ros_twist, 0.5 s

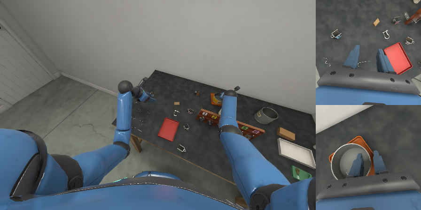R 759 -482 38, 53 -36 -77, -56 -83 0, 28. L 583 110 180, 41 -50 -77, -77 -63 0, 46. Base. Camera 104 9 745, 60 7 -80, 12 -99 0

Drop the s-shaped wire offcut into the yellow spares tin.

right_twist: {linear: {x: -0.041, y: 0.020, z: 0.116}, angular: {x: 0.00, y: 0.00, z: 0.00}}
right_gripper: {position: 0.041}
left_twist: {linear: {x: 0.000, y: 0.000, z: 0.000}, angular: {x: 0.00, y: 0.00, z: 0.00}}
left_gripper: {position: 0.046}
cmd_vel: {linear: {x: 0.000, y: 0.000}, angular: {z: 0.000}}
